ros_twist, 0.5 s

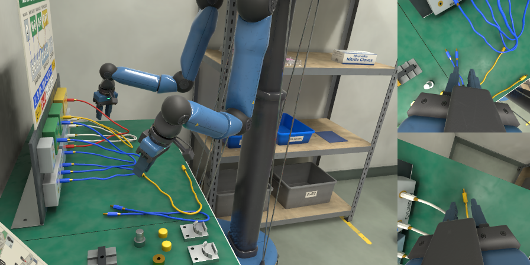R 516 -321 65, 13 -23 -96, -86 -51 0, 34. L 423 335 146, 34 -31 -89, -67 -74 0, 24. Base. Camera 528 1146 613, -29 -87 -39, -96 28 7

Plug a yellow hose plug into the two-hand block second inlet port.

right_twist: {linear: {x: -0.001, y: -0.005, z: -0.056}, angular: {x: 0.03, y: 0.02, z: -0.04}}
right_gripper: {position: 0.024}
left_twist: {linear: {x: 0.000, y: 0.000, z: 0.000}, angular: {x: 0.00, y: 0.00, z: 0.00}}
left_gripper: {position: 0.024}
cmd_vel: {linear: {x: 0.000, y: 0.000}, angular: {z: 0.000}}
